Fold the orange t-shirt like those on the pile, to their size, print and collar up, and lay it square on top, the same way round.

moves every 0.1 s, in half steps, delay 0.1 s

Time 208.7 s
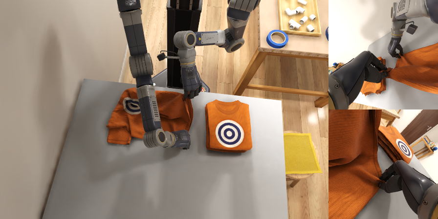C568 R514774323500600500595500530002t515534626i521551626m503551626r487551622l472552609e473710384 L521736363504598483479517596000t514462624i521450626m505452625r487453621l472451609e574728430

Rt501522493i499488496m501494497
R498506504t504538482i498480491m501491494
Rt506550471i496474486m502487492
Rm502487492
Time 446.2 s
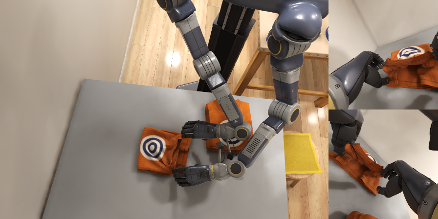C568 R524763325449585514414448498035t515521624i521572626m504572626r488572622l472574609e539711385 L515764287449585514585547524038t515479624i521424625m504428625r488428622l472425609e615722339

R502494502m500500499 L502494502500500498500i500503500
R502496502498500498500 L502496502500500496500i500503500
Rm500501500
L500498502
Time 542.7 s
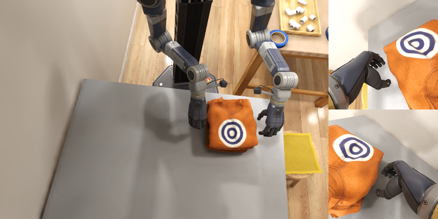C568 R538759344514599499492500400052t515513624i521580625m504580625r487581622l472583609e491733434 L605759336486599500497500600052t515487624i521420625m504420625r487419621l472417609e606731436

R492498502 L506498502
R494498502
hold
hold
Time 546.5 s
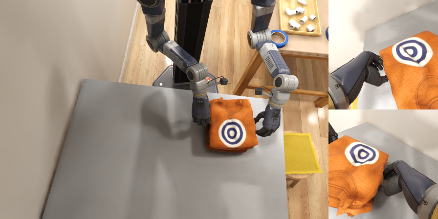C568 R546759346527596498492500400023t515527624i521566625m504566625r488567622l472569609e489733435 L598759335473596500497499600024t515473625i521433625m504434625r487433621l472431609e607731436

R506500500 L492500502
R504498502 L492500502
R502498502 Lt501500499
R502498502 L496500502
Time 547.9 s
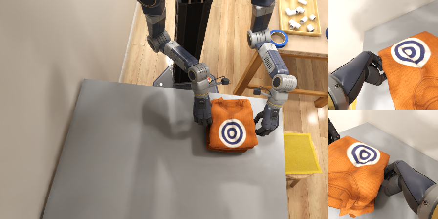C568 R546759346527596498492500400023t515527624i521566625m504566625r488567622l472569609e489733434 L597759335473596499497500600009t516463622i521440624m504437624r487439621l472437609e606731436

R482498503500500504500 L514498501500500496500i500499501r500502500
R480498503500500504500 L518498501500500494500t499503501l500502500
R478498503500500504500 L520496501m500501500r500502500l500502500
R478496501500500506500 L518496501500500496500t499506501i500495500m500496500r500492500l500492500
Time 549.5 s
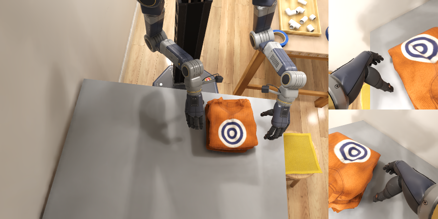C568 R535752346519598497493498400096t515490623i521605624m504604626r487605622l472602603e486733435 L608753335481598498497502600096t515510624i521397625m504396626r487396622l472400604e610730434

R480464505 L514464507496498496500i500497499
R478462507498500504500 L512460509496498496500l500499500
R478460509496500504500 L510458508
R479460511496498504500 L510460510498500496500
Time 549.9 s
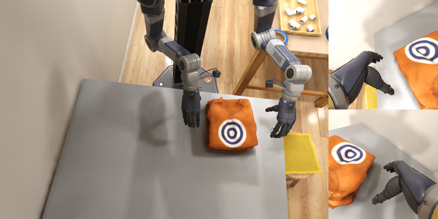C568 R531744347517598494493495400096t515488623i521606624m504606626r487607622l472604602e486733435 L611744336484599495496504600096t515513623i521394624m504394625r488393622l472396602e612729433

R479460515498498504500 L509458514496500496500
R481460517498498504500 L507458516496500496500
R481460517496498504500 L505460516496500496500
R481460517496500504500 L505460518496500496500
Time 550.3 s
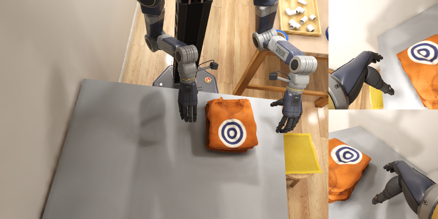C568 R526735350514599492495492400096t515488623i521606624m504606626r487607622l472604602e487733435 L613735339487599492496507600096t515513623i521394624m504394625r488393622l472396602e613729433

R481462519496500504500 L503460520496500496500
R481464519496498506500 L501462520496498496500
R481464521 L501464522
R483464523498500504500 L501464524498500498500e512496503
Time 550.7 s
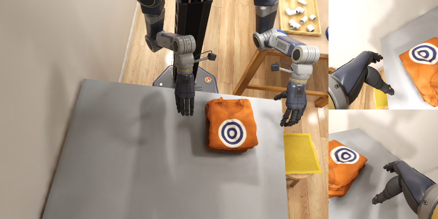C568 R522727354511599489496490401096t515488623i521606624m504606626r487607622l472604602e488733434 L614727343490599489495510599096t515513623i521394624m504394625r488393622l472396602e614728433

R485466525498500504500 L501466524496500496500e512496505
R487470525498498504500 L501470524496500496500
R489476522 L501474522
R491480518498500502500 L501478520498500498500
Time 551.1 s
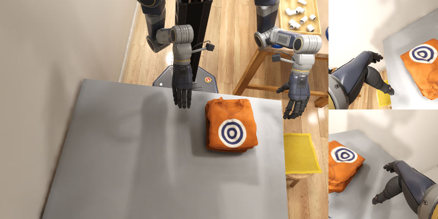C568 R519720359508599487497488401096t515488623i521606624m504606626r487607622l472604602e490733434 L615720348492599487496513599096t515513623i521394624m504394625r488393622l472396602e615728434

R491484516498500502500 L499484516
R493486514 L499488512498500498500
R496490510498500502500 L500490510
R496494506
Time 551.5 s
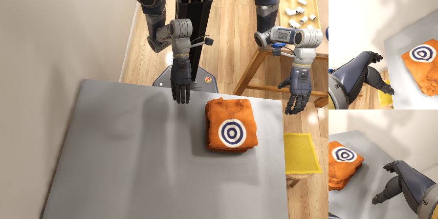C568 R518717362507599486497486401096t515488623i521606624m504606626r487607622l472604602e490733434 L615718350493599486496514599096t515513623i521394624m504394625r488393622l472396602e615728435

L498496504
hold
hold
hold
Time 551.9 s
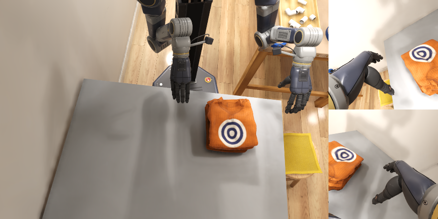C568 R518717362506599486497486401096t515488623i521606624m504606626r487607622l472604602e490733434 L615717351493599486496514599096t515513623i521394624m504394625r488393622l472396602e615728434

hold
hold
hold
hold
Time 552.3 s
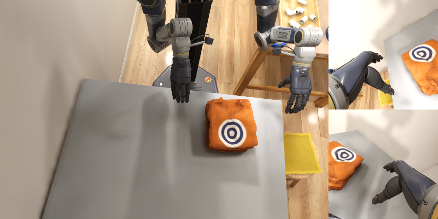C568 R518717362506599486497486401096t515488623i521606624m504606626r487607622l472604602e490733434 L615717350493599486496514599096t515513623i521394624m504394625r488393622l472396602e615728434

hold
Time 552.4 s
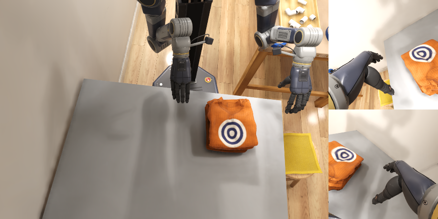C568 R518717362506599486497486401096t515488623i521606624m504606626r487607622l472604602e490733434 L615717350493599486496514599096t515513623i521394624m504394625r488393622l472396602e615728434

hold
hold
hold
hold
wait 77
done
